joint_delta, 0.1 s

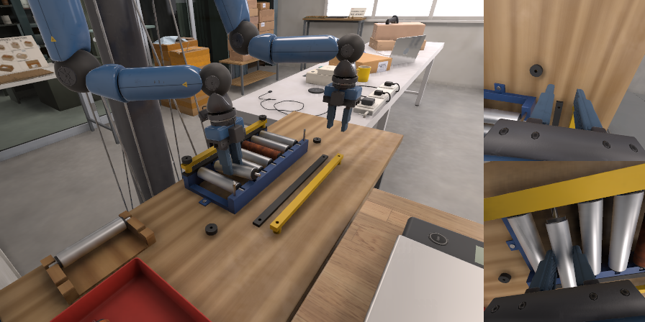R joints -33 -8 100 -5 -84 34, 374 -51 58, 16 -1 -99, 2 100 0, 30. L joints 10 15 79 0 -93 -101, 521 289 84, 0 0 -100, 100 -2 0, 34. Torso joints 845. Base. Camera 766 -497 435, -54 66 -52, 79 61 -4

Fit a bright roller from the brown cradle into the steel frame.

R496496505499499504489 L500500501500500500500 B500500500
